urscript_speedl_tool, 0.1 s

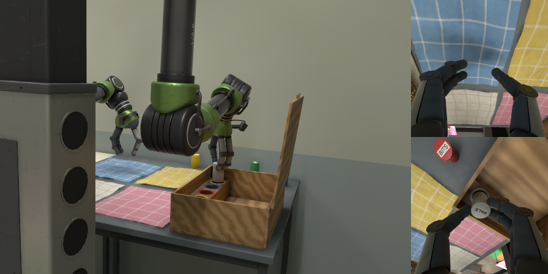R 54 280 1102, 0 100 0, 41 0 -91, 26, tips 0 -21 145, 12 21 146, -12 22 147. L -279 312 1356, 0 100 0, 93 0 -37, 44, tips 0 31 146, 12 -30 147, -12 -30 147. Base. Camera 1200, 1 18 98, 100 -5 0

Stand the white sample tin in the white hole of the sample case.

speedl(in_tool([0.000, 0.000, 0.016, 0.00, 0.00, 0.00]), a=5) # right
rq_move(233) # right
set_thumb([0.000, 0.000, 0.000]) # right
set_index([0.000, 0.000, 0.000]) # right
set_middle([0.000, 0.000, 0.000]) # right
speedl(in_tool([0.000, 0.000, 0.000, 0.00, 0.00, 0.00]), a=5) # left
rq_move(166) # left
set_thumb([0.000, 0.000, 0.000]) # left
set_index([0.000, 0.000, 0.000]) # left
set_middle([0.000, 0.000, 0.000]) # left
set_base([0.000, 0.000, 0.00])
